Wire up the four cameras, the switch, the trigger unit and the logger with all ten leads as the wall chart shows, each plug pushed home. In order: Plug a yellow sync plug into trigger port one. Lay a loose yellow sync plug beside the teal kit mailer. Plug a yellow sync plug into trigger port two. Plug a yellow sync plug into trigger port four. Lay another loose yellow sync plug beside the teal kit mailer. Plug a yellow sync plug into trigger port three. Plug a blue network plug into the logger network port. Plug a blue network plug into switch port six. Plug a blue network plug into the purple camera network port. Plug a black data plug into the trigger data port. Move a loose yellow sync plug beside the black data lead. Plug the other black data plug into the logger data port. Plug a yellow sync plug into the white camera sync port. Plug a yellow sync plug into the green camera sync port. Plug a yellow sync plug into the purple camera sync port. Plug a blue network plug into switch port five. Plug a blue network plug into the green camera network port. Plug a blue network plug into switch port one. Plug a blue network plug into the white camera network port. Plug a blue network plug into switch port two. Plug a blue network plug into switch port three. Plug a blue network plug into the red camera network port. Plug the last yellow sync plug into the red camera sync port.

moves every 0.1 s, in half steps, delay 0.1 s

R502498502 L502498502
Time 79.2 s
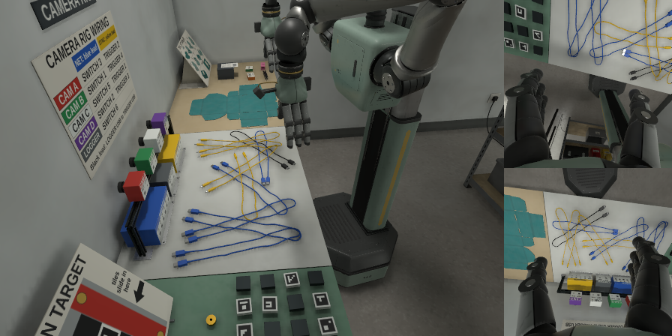C538 R513593524500600500523500403126t500425645i523574647m500574647r477574647e533524596 L521608431501600500477500597126t500576645i523426647m500426647r477426647e597523423

Li500498499r500498499
Li500490495r500490495
R502500504 Li500486493r500486493
Li500480489r500480489
Li500485491r500485491
Li500487491r500487491
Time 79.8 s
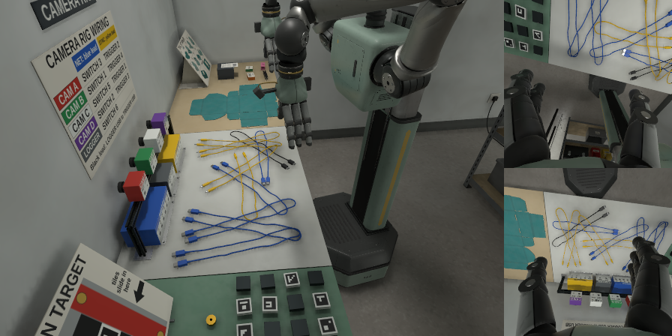C538 R513593524500600501523501403126t500425645i523574647m500574647r477574647e533524596 L521608430501600500477500597126t500576645i523411640m500426647r477411640e597523423

Li500492493r500492493
hold
hold
Ri500503499r500503499
Ri500511495r500511495
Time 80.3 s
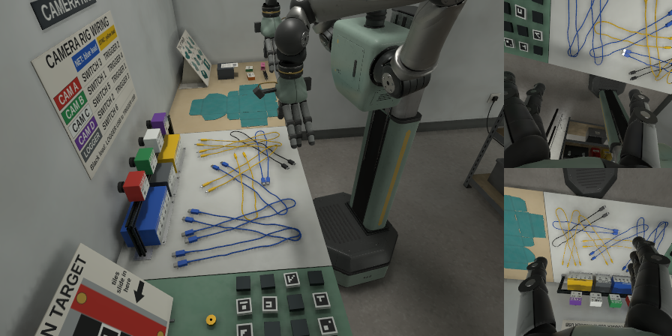C538 R513593524500600501523501403126t500425645i523574647m500574647r477574647e533524596 L521608430501600500477500597126t500576645i523398630m500426647r477398630e597523423

Ri500517491r500517491
Ri500519489r500519489
Ri500516489r500516489
Ri500512491r500512491
Ri500508493r500508493
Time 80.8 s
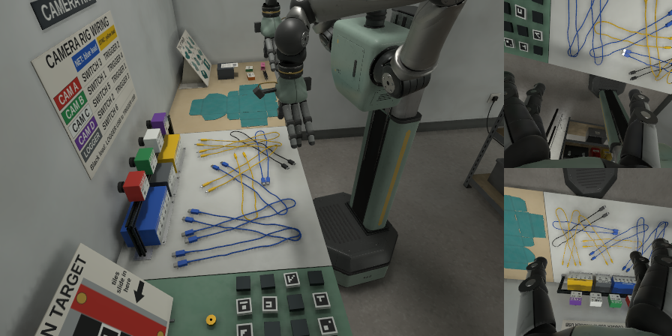C538 R513593524500600501523501403126t500424645i523596634m500574647r477596634e533524596 L521608430501600500477500597126t500576645i523398629m500426647r477398629e597523423

Ri500505496r500505496
hold
R502494502 L502494504
R502486502e498488498 L502484504e496486500
R502472502e498472498 L502470502e494472501
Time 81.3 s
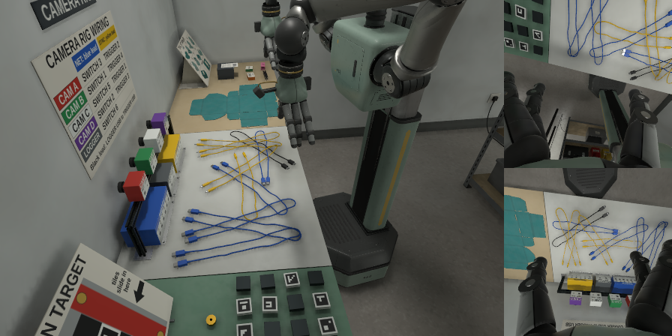C538 R513592524500600501523500403126t500424645i523603629m500574647r477603629e533524596 L521607431501600500477500597126t500576645i523398629m500426647r477398629e597523423

R502460504e498462498 L502458502e494460501
R502452504e502458498 L502452502e497456504
R502448502e503456496 L500448504e497454506
R502454502e501458496 L502452504e494458503
R500458502e498460498 L502456502e494460501
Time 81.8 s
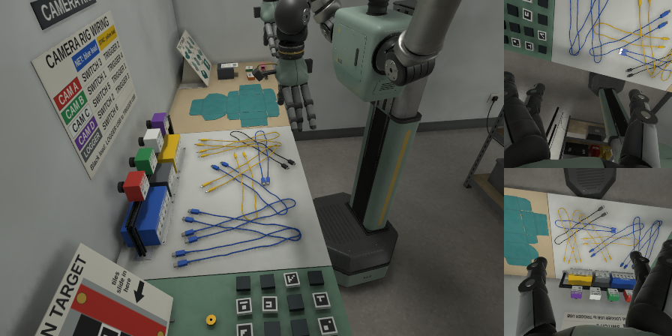C538 R513580524500600500523500403126t500424645i523603629m500574647r477603629e534513596 L521595431501600500477500597126t500576645i523398629m500426647r477398629e597513424

R500458502e498460498 L502458502e494460501
R502458502e498460498 L502458502e496458500
R502456504e500458498 L502456504e496458502
R502456504e500458498 L502456504e494458501
R502456504e498458498 L502456504e494458501
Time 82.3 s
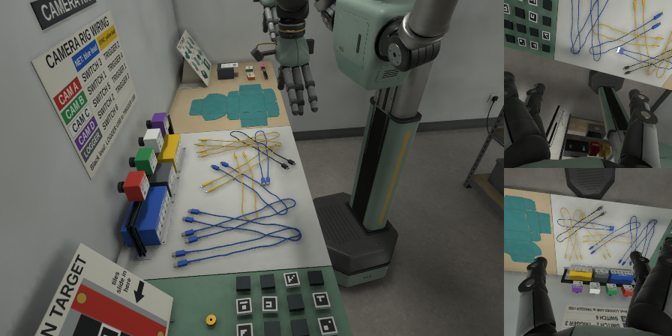C538 R513569524500600501523501403126t500424645i523603629m500574647r477603629e534502596 L521584430501600500477500597126t500576645i523398629m500426647r477398629e598501424

R502458502e498460498 L502456502e494458501
R502458502e498460498 L500458502e494458501
R502460502e498460498 L500460502e494460501
R502466504e494464501 L502466504e494462497
R502478504e492474501 L504478503e493472495
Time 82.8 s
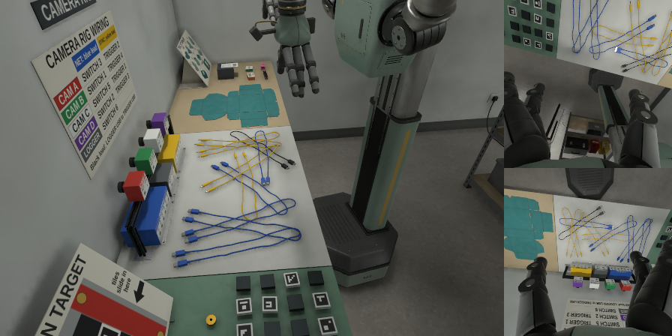C538 R513558524500600501523501403126t500424645i523603629m500574647r477603629e534490596 L520573430501600500477500597126t500576645i523398629m500426647r477398629e597490424

hold
hold
hold
hold
hold
R496520513e501500512
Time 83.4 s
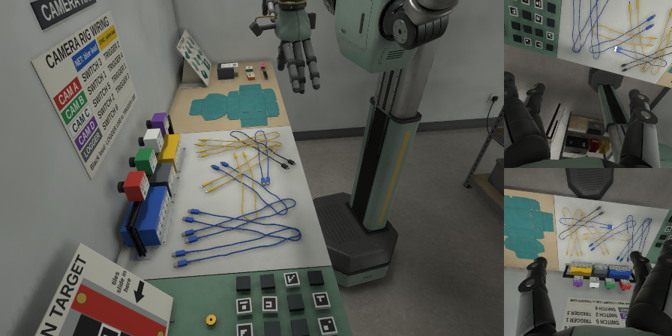C538 R513556524500600501523500403126t500424645i523603629m500574647r477603629e533487596 L521572430501600500477500597126t500576645i523398629m500426647r477398629e597486423

R487544526e505500526
R478564537e506500533 L500496504
R473576544498500500500e497510537
R470582548e479526539
R470584548e466538536
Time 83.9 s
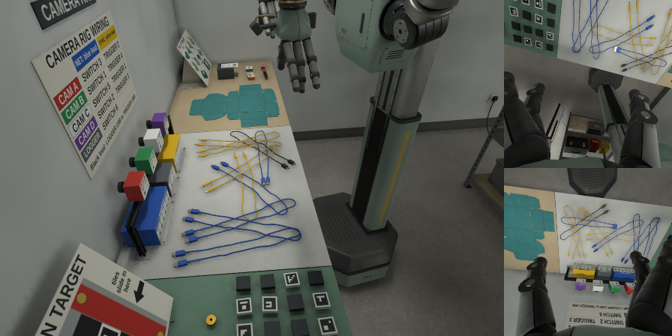C538 R509569530500600500523500403126t500424645i523603629m500574647r477603629e533488603 L521571430501600500477500597126t500576645i523398629m500426647r477398629e597486423

R471582546e458546533
R473584546
R473584544
R471584546
R471582546
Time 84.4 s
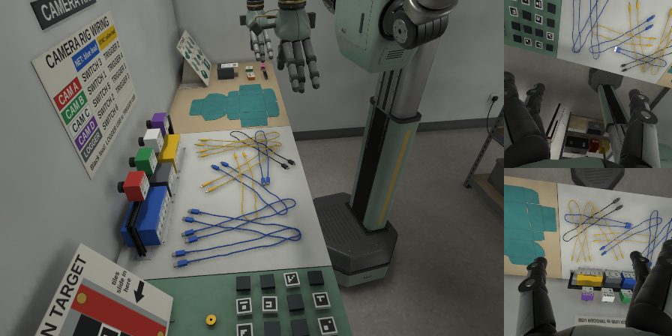C538 R500593543501600500523500403126t500424645i523603629m500574647r477603629e523500612 L520571431501600500477500597126t500576645i523398629m500426647r477398629e597486423

R471584546
R471582544
R473580544e471562528
R477574539
R480564535e481554523
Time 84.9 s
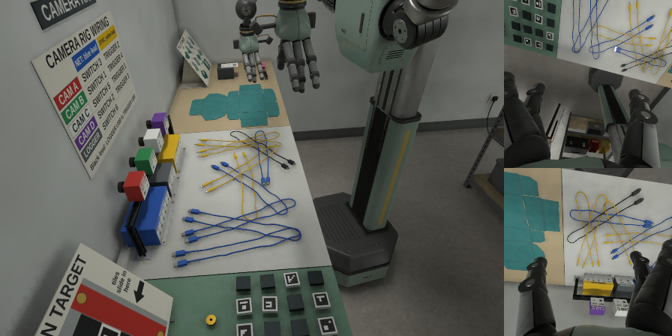C538 R492616555501600500523500403126t500424645i523603629m500574647r477603629e515514619 L521571431501600500477500597126t500576645i523398629m500426647r477398629e597486423

R485546526e484548520
R490530517e490536513
R495514511e495516505
R500504504e498504500
hold
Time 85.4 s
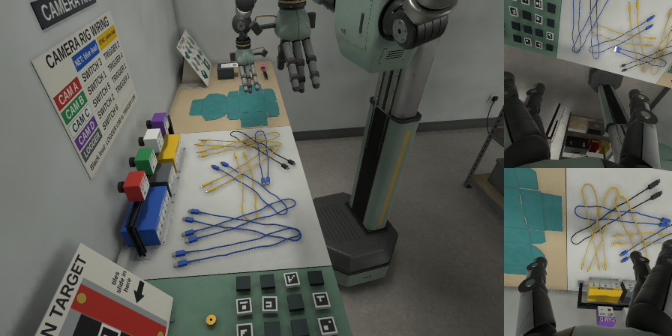C538 R488628561500600500523500403126t500424645i523603629m500574647r477603629e512525623 L520571431501600500477500597126t500576645i523398629m500426647r477398629e597486423

hold
hold
hold
R504498501
hold
hold
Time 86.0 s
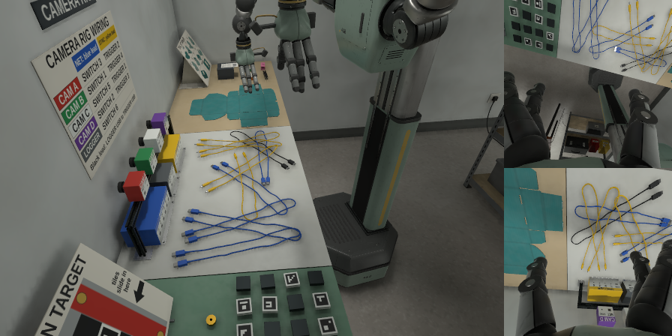C538 R488628561500600500523500403126t500424645i523603629m500574647r477603629e512524623 L520571431501600500477500597126t500576645i523398629m500426647r477398629e597486423

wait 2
L503498496500498502500
L504494487502494502500
L507492479502490504500
L510490470505486505500
L514488464505484507500
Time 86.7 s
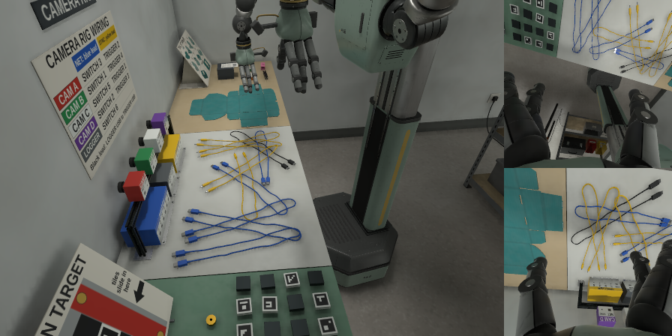C538 R488628561500600500523500403126t500424645i523603629m500574647r477603629e512524624 L521570428499600501472499596126t500576645i523398629m500426647r477398629e599487422

L517486456507480509500e532508484
L520486449509476509500e538512481
L523488445511472511500e541518475
L527492438513470510500e547526470
L530496434516468512500e548532468
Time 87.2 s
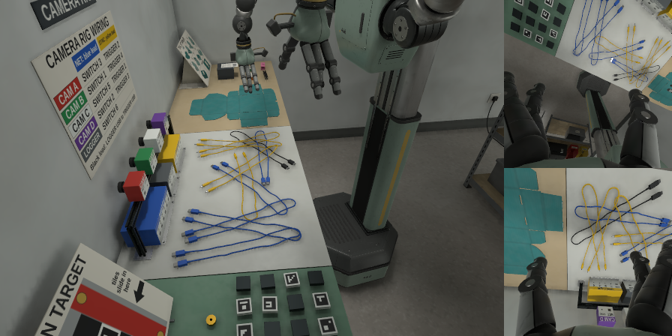C538 R488628561500600500523500403126t500424645i523603629m500574647r477603629e512524624 L525567416490599508454488588126t500576645i523398629m500426647r477398629e610491416

L532502434518466512500e550538466
L534508435522466511500e552544463
L537518439526466511500e550552462
L535530443527466509500e548562462
L532540450529466508500e541570461
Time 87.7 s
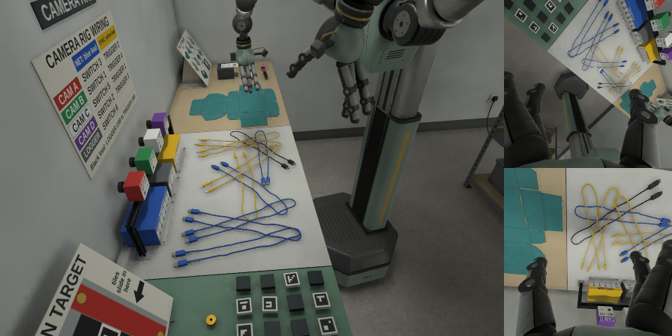C538 R488628561500600500523500403126t500424645i523603629m500574647r477603629e512524623 L532569399477595520433469568126t500576645i523398629m500426647r477398629e626503406

L527550456531466506500e537576461
L518560468533468506500e528582462
L510570481537472503500e518590464
L500576496538476501500e506594465
L487582510538480499500e494600467
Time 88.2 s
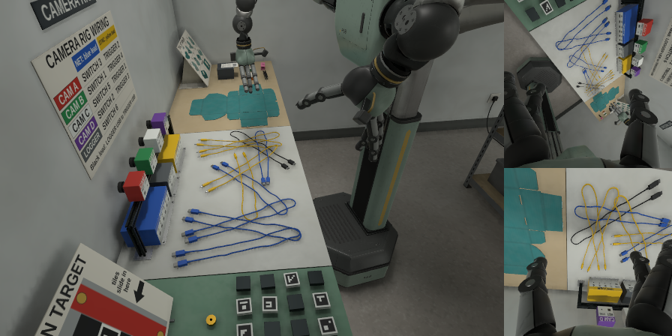C538 R488628561500600500523500403126t500424645i523603629m500574647r477603629e512524623 L538584387460582540420447528126t500576645i523398629m500426647r477398629e636525395

L475584525538484497500e480598470
L463582541538490495500e463596474
L452578554535494494500e451590478
L442576572535498490500
L436566583531502488500e426576487
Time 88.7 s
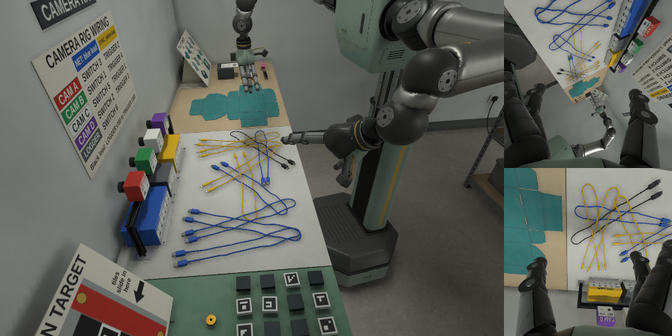C538 R488628561500600500523500403126t500424645i523603629m500574647r477603629e512524624 L530607395456566561416446497126t500576645i523398629m500426647r477398629e630550388

L435558591527506487500e417564494
L426546602522510485500e402554502
L431542605516512482500e396538505
L432530603508514483500e393524511
L437522596502514482500e394508519
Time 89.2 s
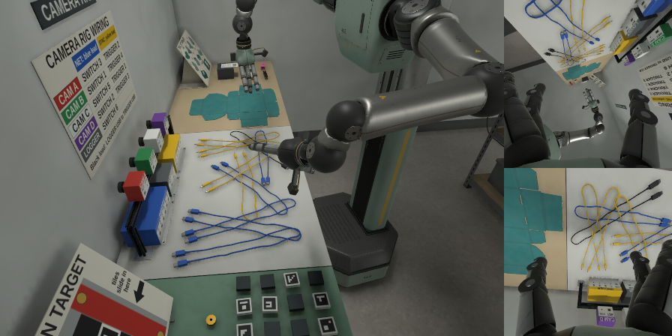C538 R488628561500600500523500403126t500424645i523603629m500574647r477603629e512524624 L511622420469554578409460492126t500576645i523398629m500426647r477398629e606566387

L445518592496514480500e394498525
L450512581490514483500e399482529
L454510570482512484500e403472532
L457506558476510485500e408462538
L461502543472508487500e416452539
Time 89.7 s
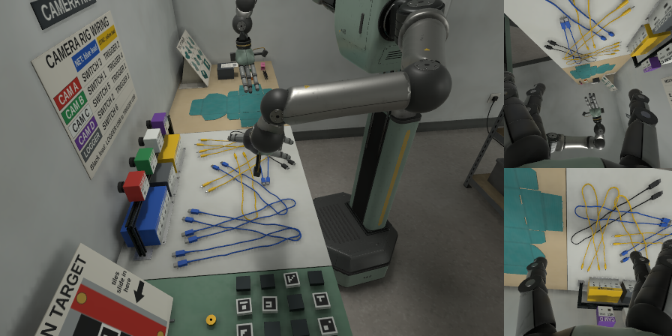C538 R488628561500600500523500403126t500424645i523603629m500574647r477603629e512524624 L496627443490562578403477506126t500576645i523398629m500426647r477398629e579564393

L463496527468506490500e425444542
L466492514465502490500e431442545
L468488502463500493500e439442546
L469484492463500497500e447440547
L472480483463498497500e454440548
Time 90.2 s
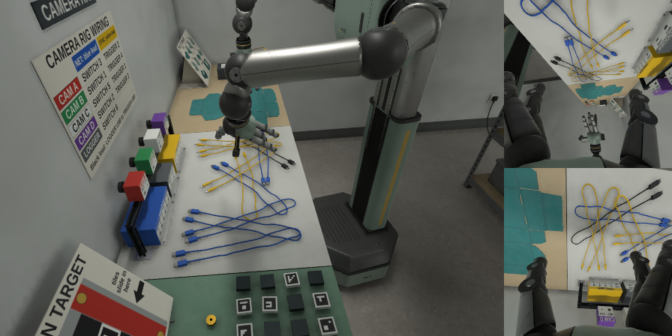C538 R488628561500600500523500403126t500424645i523603629m500574647r477603629e512524624 L486627448500583556402490515126t500576645i523398629m500426647r477398629e560549404

L475478477464496499500e460438549
L480478470464496499500e467444546
L484476466464496499500e471452546
L486476466468496500500e475456543
L490478465472496499500e482464536
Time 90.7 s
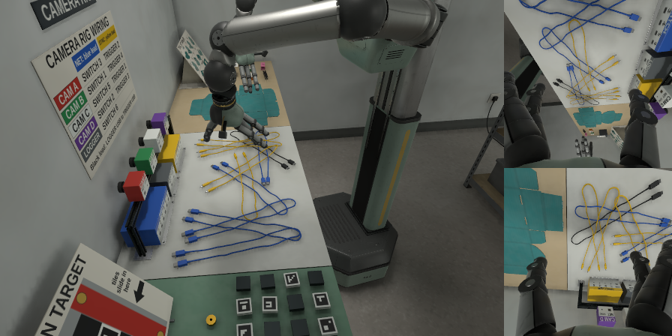C538 R488628561500600500523500403126t500424645i523603629m500574647r477603629e512524624 L479622440501597526401498515126t500576645i523398629m500426647r477398629e552534415

L494478467476494501500e482472532
L494480470478496501500e486476530
L497484476482496500500e487482526
L498486484486496502500e491484521
L500488488490498501500e492492515
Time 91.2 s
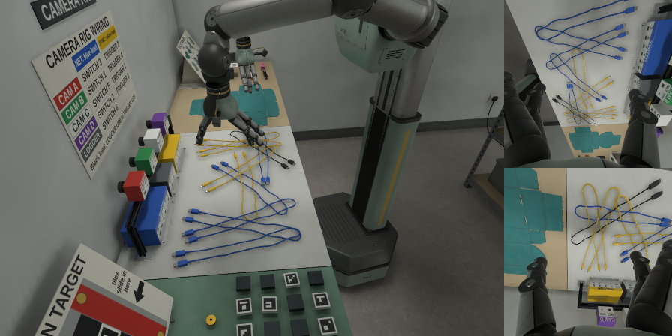C538 R488628561500600500523500403126t500424645i523603629m500574647r477603629e512524624 L476617431501600504401500511126t500576645i523398629m500426647r477398629e549525422

L501492494e491500511
hold
R502498500
hold
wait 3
L506498501
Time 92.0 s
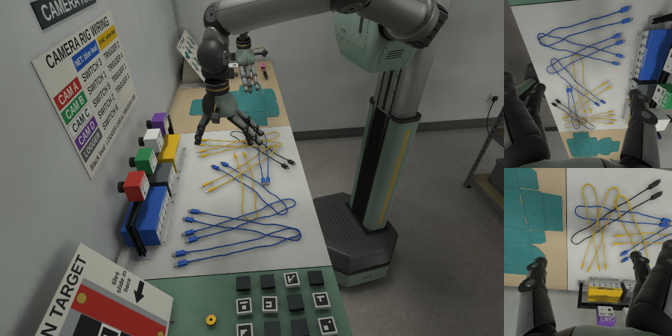C538 R488628561500600500523500403126t500424645i523603629m500574647r477603629e512524624 L475616429500600500400500510126t500576645i523398629m500426647r477398629e549524423

hold
hold
hold
B501506502
B503518506
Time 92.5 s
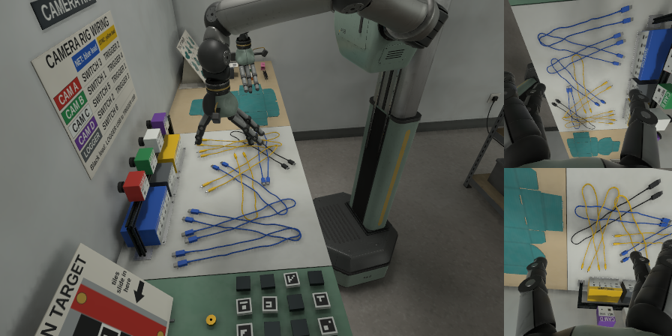C538 R488628561500600500523500403126t500424645i523603629m500574647r477603629e512524624 L476616429500600500400500510126t500576645i523398629m500426647r477398629e549524423

B506534511
B508546515
B509553518
B509552518
B508546516
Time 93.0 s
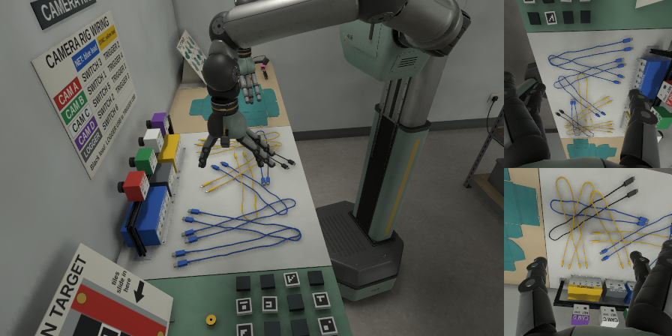C538 R489628531500600500528500404126t500424645i523603629m500574647r477603629e510524599 L483617399500600500400500505126t500576645i523398629m500426647r477398629e555524401

B506534512
B503519507
B504506504
B512503508
B524507515
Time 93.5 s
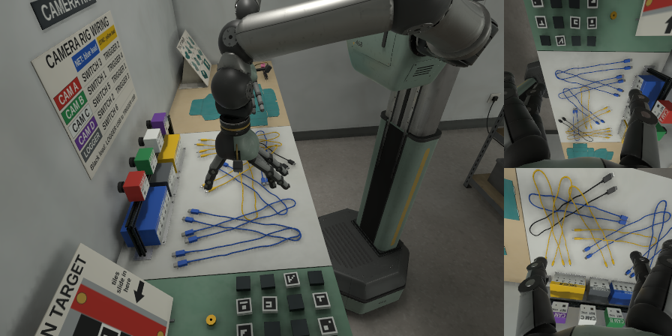C538 R489628515500600500531500405126t500424645i523603629m500574647r477603629e508524580 L488615383500600500400500501126t500576645i523398629m500426647r477398629e561523383

B533512521
B535513522
B530512519
B519508512
hold
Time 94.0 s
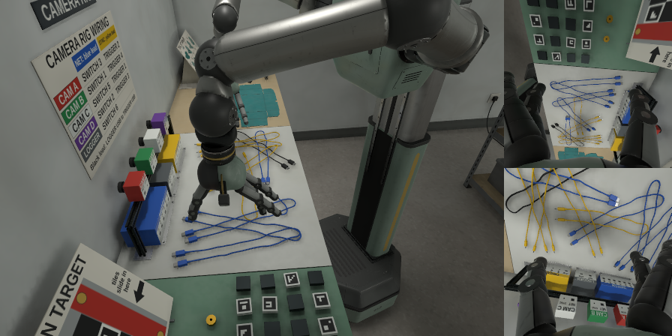C538 R473629493501600501538500407126t500424645i523603629m500574647r477603629e490524561 L481618361501600501400501494126t500576645i523398629m500426647r477398629e556524369

hold
hold
hold
hold
hold
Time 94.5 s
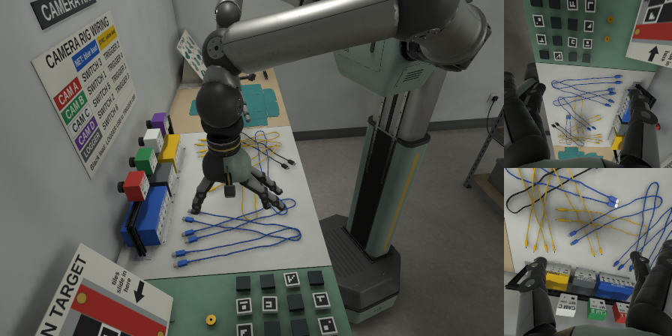C538 R475628495500600500538500407126t500424645i523603629m500574647r477603629e489524560 L484615364500600500400500494126t500576645i523398629m500426647r477398629e557523368

hold
hold
hold
hold
R501508506500510500500t500503500m500498500
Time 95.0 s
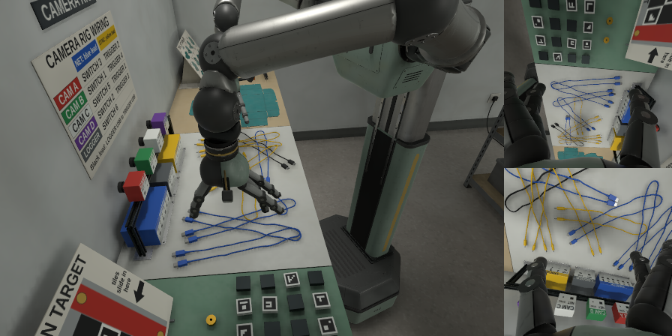C538 R475628494500600500538500408126t500424645i523603629m500574647r477603629e488524560 L483616363500600500400500494126t500576645i523398629m500426647r477398629e556523367

R499520508500520500500t500506500m500494500
R500528514500528502500t500509500m500491500
R500530518498532502500t500510500m500490500
R503532522498536502500t500510500m500490500
R501532522499536504500t500508500m500490500
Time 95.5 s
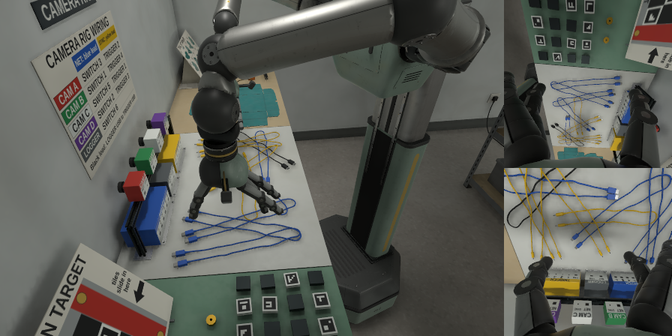C538 R474634497499600499516500401110t500435645i523603629m500562647r477603629e488528562 L483616362500600500400500494126t500576645i523398629m500426647r477398629e556524368

R500534520500536504500t500506499m500489499
R500534518500536502500t500506499m500489499e494540515
R500534518498536502500t500506499m500489499
R500534520498536502500t500507500m500490495
R502534520498536502500t500508500m500489491
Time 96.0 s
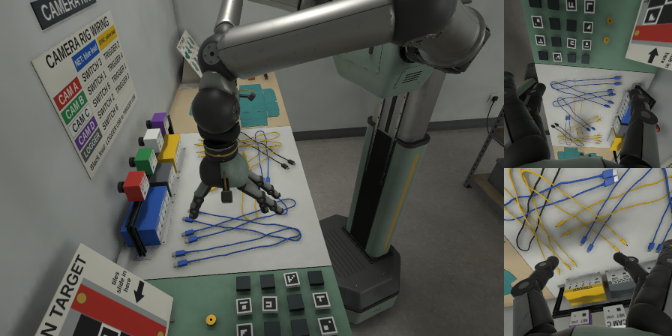C538 R474644503497600500482499402083t500445645i523603629m500546646r477603629e487537567 L483616362500600500400500494126t500576645i523398629m500426647r477398629e556524368

R502534520500536502500t500509500m500489488
R500532520500536504500t500509496m500490489
R500532520499536504500t500509493m500490493
R500534520498538502500t500509491m500490497e502540518
R500534520498536502500t500509488m500491499
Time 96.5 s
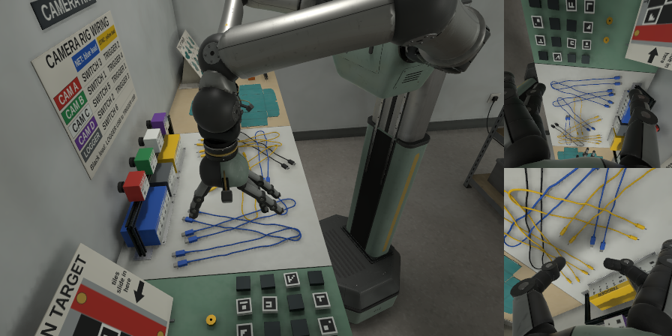C538 R473653508494600501452498412056t500456642i523603629m500530632r477603629e487544570 L483616362500600500400500494126t500576645i523398629m500426647r477398629e556524368

R500534520500536502500t500510490m500490500
R500532518500536502500t500509493m500489500
R502530516498536502500t500508497m500495500
R502526514499536504500t500506500m500495500
R502526514500536504500t500506501
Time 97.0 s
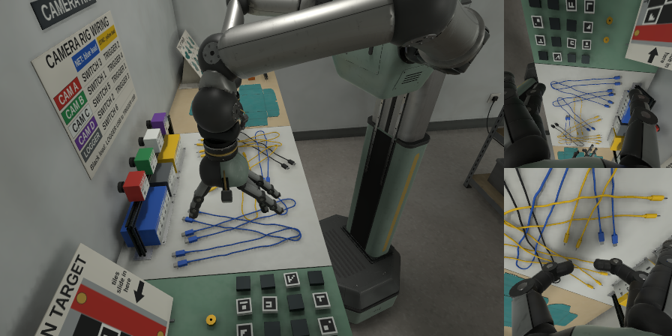C538 R473662513493600502425496434027t500471628i523603629m500516631r477603629e487552574 L483616362500600500400500494126t500576645i523398629m500426647r477398629e556524368

R502526514500536502500t500508501
R500536516498536502500t500510500
R500548520500536502500t500506500
R501556522500536502500t500505499
R500554520500536502500t500504499e504546498
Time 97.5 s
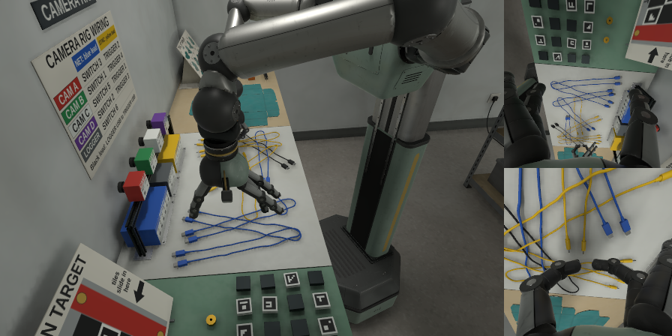C538 R473674518492600505406495466014t500481630i523603629m500513631r477603629e487559574 L483616363500600500400500494126t500576645i523398629m500426647r477398629e556524368

R500550518500534502500t500501499m500497499e501538494
R502542514500528502500t500504498i500496503m500492496r500496503e499528488
R501530508500520502500t500502500i500499500m500500499r500499500e499522492
R500518504500514502500i500501499m500502501r500501499
R502508502500508502500m500504502
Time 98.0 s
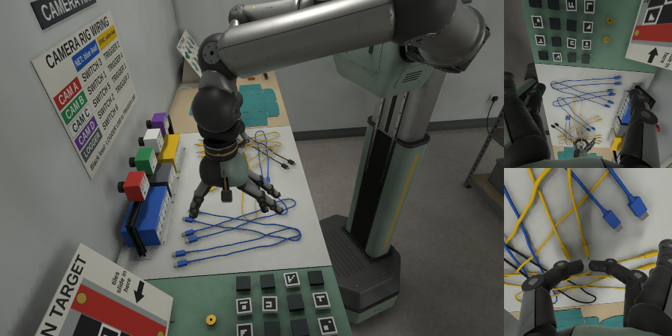C538 R472685521493599508401494492007t500485628i523601630m500510629r477601630e488567573 L483616362500600500400500494126t500576645i523398629m500426647r477398629e556524368

R502502502
hold
hold
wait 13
R502498498
hold
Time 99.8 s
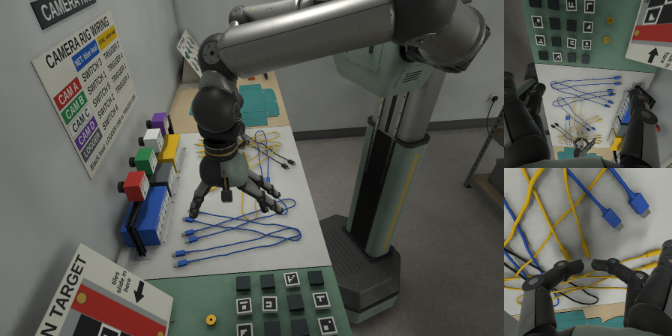C538 R472686522492599508400493494009t500485629i523603629m500512630r477603629e488568573 L483616363500600500400500494126t500576645i523398629m500426647r477398629e556524368

hold
hold
R503514492t500499500m500502500
R506530483
R506534483e495530474
R504528487500498500500e500532484
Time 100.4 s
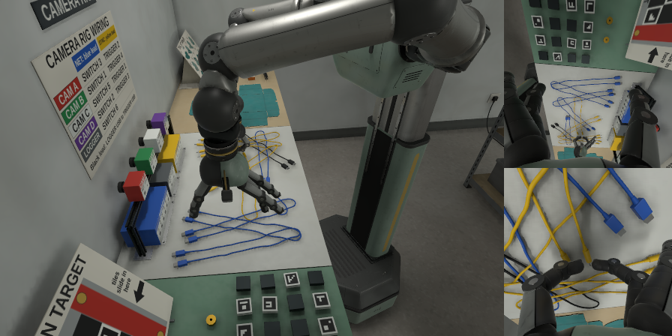C538 R472688520492599508400493494010t500485629i523603629m500513631r477603629e487571571 L483616363500600500400500494126t500576645i523398629m500426647r477398629e556524368

R503524494e503530490
R503522496500500500500e500522488
R502520498
R502516500
R502510502
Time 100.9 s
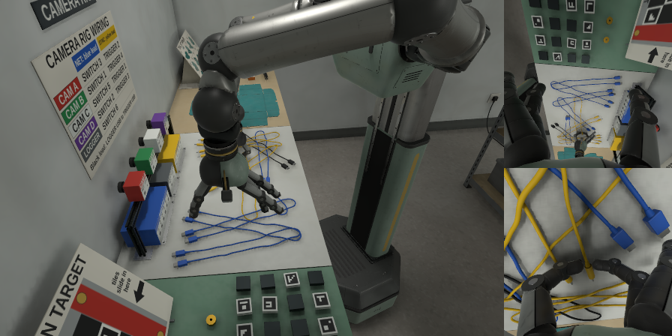C538 R473697517493599508400493493012t500485629i523603629m500514631r477603629e487577568 L483616363500600500400500494126t500576645i523398629m500426647r477398629e556524368

hold
hold
hold
hold
hold
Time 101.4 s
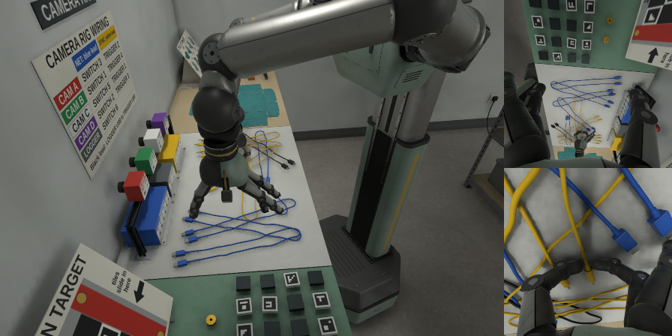C538 R473698518493599508400493493012t500485629i523603629m500514631r477603629e488578567 L483616362500600500400500494126t500576645i523398629m500426647r477398629e556524368

R502500500
R502502500
hold
hold
Ri500499501
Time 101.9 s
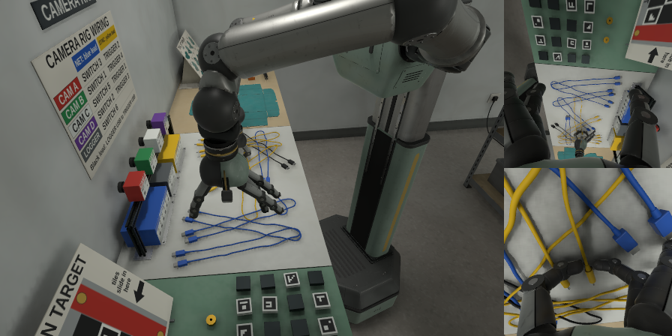C538 R473698518493599508400493493012t500485628i523603628m500514631r477603629e488578567 L483616362500600500400500494126t500576645i523398629m500426647r477398629e556524368

Rt500499501
hold
hold
R502498502
R500494504t500501501m500498500
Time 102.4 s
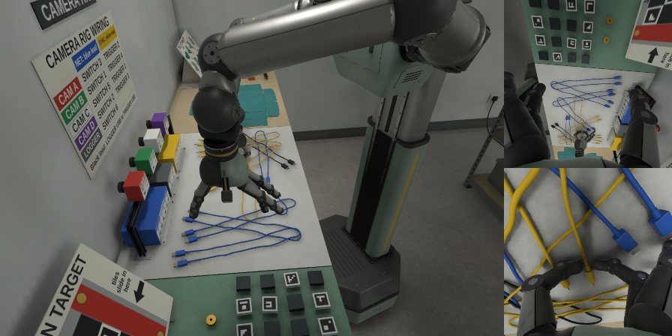C538 R473698518493599508400493493012t500485628i523603629m500514631r477603629e488578567 L483616362500600500400500494126t500576645i523398629m500426647r477398629e556524368

Rt500505500m500495500
Rt500505500
Rt500505500m500495500
Rt500504500m500495500
R502498500t500499500m500499500
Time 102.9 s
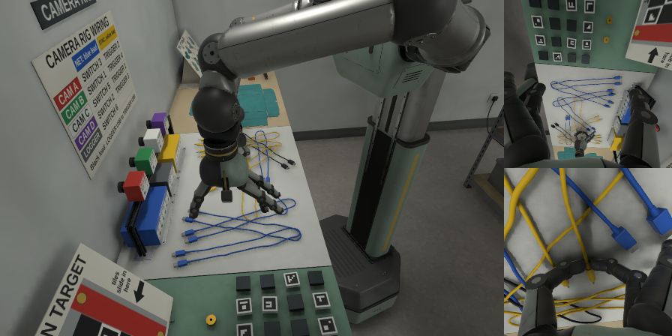C538 R473698518493599508400493493003t500489629i523602629m500510631r477603629e488577568 L483616363500600500400500494126t500576645i523398629m500426647r477398629e556524368

Rt500502498i500499501m500495497r500498502
Rt500504497i500494505m500493496r500495504
R502496500r500494505
R500480500i500494505r500494505
R498462500500498500500i500494505r500494505
